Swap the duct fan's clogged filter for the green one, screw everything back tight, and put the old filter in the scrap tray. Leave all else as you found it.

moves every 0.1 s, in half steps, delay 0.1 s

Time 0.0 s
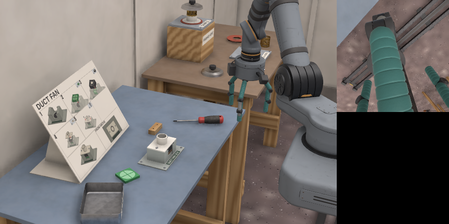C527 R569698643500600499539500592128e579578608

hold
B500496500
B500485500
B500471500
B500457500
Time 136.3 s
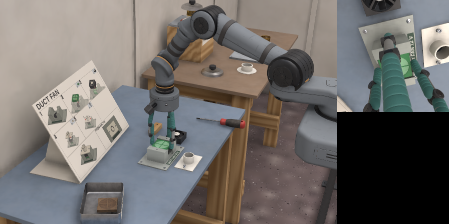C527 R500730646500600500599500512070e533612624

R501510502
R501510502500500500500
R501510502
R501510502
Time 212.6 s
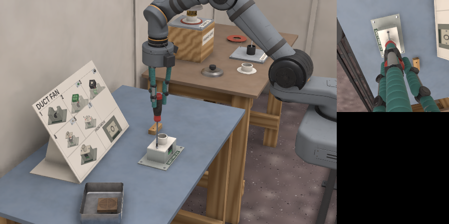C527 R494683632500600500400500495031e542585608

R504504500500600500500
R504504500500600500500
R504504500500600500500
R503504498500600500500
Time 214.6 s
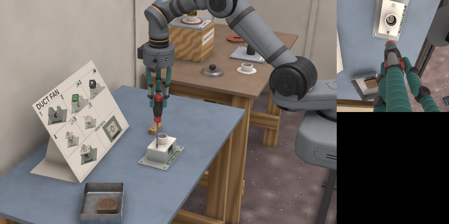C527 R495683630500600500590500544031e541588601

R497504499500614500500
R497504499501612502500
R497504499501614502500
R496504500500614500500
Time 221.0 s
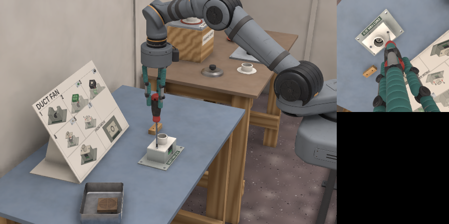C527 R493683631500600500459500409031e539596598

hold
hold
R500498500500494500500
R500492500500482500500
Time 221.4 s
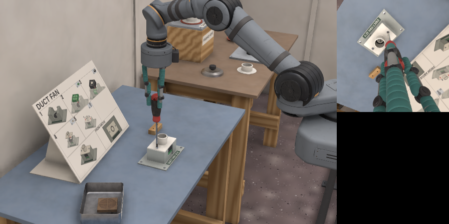C527 R493683631500600500455500411031e539597598

R501492497500444500500
R501496495500406500500
R501500495500388500500
R502500496500386500500
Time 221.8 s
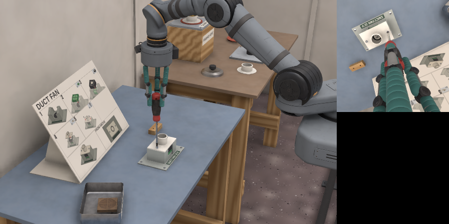C527 R493682630500600500504500400031e540595598

R503500498500386500500
R503498498502386499500
R505498497501384497500
R506498499499384498500
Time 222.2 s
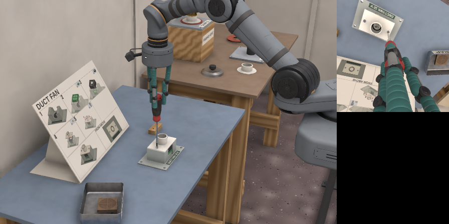C527 R494682630500600501578501437031e540591599

R505500501499384498500e503492505
R504500502500386500500
R504500502500384500500
R504500502499384498500
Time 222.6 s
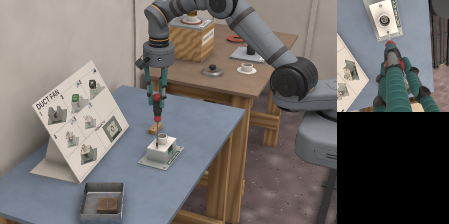C527 R495682630500600501598500519031e541589600

R503500505499386498500
R503500505500386500500
R500498504500384500500
R500498504499384498500
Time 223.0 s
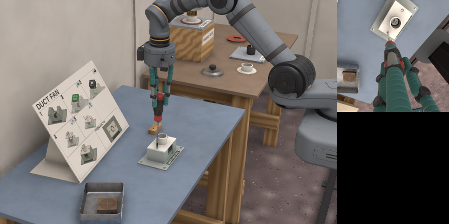C527 R495683631500600500550500587031e542586602

R499500505499384498500
R499500505500384500500
R498500504500384500500
R497500502500384500500e499502505
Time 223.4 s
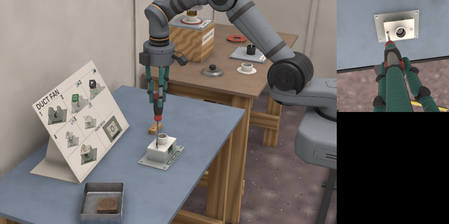C527 R495682632500600500466500594031e542585605

R494500501500384500500
R496500500502392499500
R498506501502432499500
R501510502500484500500
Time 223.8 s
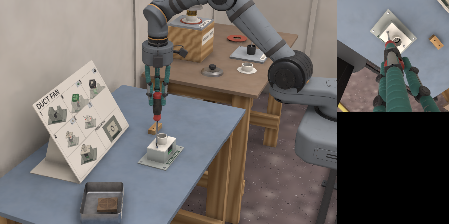C527 R494683632500600501409500540031e542585607

R503508501500544500500
R503506498500592500500
R503506498500614500500
R503504498500620500500
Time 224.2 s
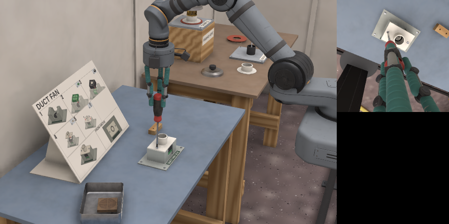C527 R494683632500600500432500573031e541585607

R503504498500620500500
R502504496500618500500
R502504496500620500500
R501504495500620500500
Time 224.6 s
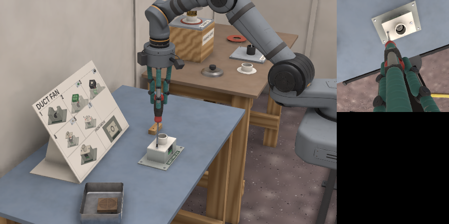C527 R495683631500600500513500599031e541586604

R500504496500620500500
R500504496500620500500
R498504497500618500500
R498504497500620500500e496516486
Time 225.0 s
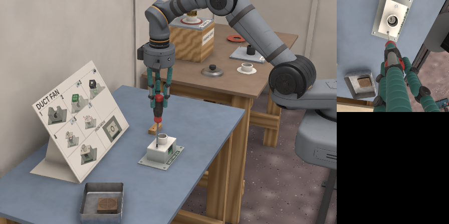C527 R495683630500600500585500553031e541587602

R496504498500618500500
R496504498500620500500
R497504499501620502500
R497504499501620502500
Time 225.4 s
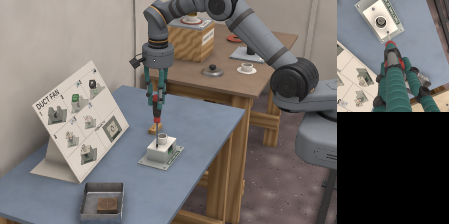C527 R494683630500600500595500470031e540590600

R496504500500620500500
R495504503500620500500
R498504504500618500500
R498504504500620500500
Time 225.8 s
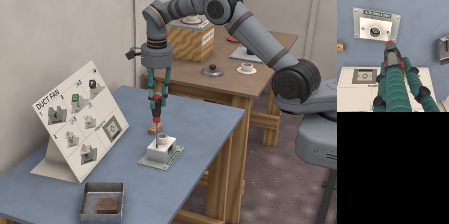C527 R493683630500600500538500407031e540593599

R498504504500620500500
R500504504500612500500e500524493
R501504502501572502500
hold
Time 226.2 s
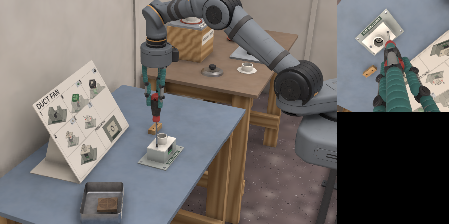C527 R493684631500600500459500409031e539596598

hold
hold
R498498501499496498500
R500494500500482500500
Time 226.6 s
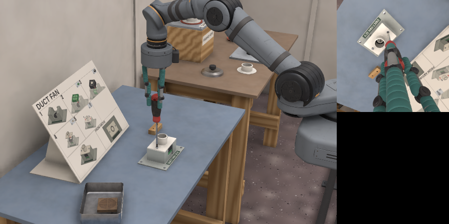C527 R493684631500600500455500411031e540597597

R501492497500444500500
R502494496500408500500
R502498496500388500500
R502500496500384500500
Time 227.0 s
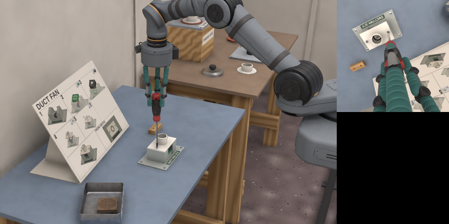C527 R493682630500600500503500400031e540595598

R502500496499384498500
R503498498499384498500
R506500499500384500500
R504500500500386500500
